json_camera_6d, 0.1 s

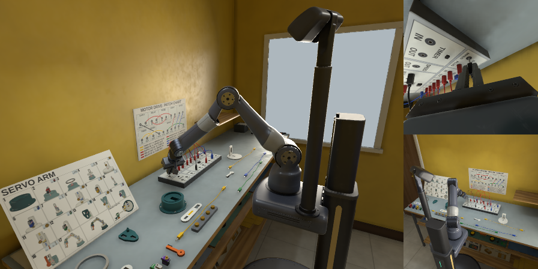R -177 202 1272, -28 62 73, -87 15 -47, 11. Base. Camera 606, -3 -96 -27
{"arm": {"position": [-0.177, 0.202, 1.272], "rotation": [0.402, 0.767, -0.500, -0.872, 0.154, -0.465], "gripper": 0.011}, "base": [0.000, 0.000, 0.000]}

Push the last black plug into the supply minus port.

{"arm": {"position": [-0.177, 0.204, 1.273], "rotation": [0.402, 0.767, -0.500, -0.872, 0.154, -0.465], "gripper": 0.000}, "base": [0.000, 0.000, 0.000]}
